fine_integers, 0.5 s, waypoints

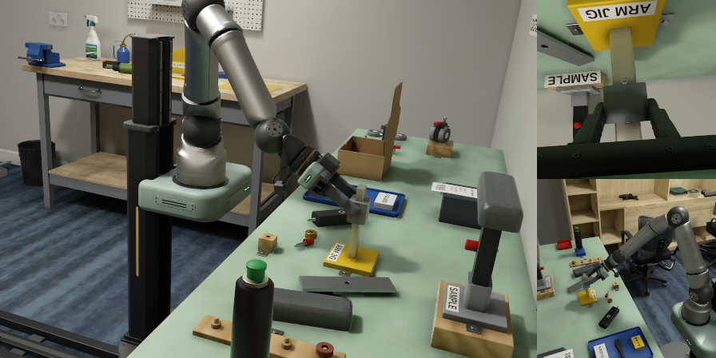R 547 -311 129, 86 0 -51, 0 100 0, 53. Base. Camera 705 -1361 520, -30 90 -32, 94 34 7
54659,-31134,12942,20,21097,19,5293,0,0,0

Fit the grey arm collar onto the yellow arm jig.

54616,-31139,5488,18,21106,15,3900,0,-2,0
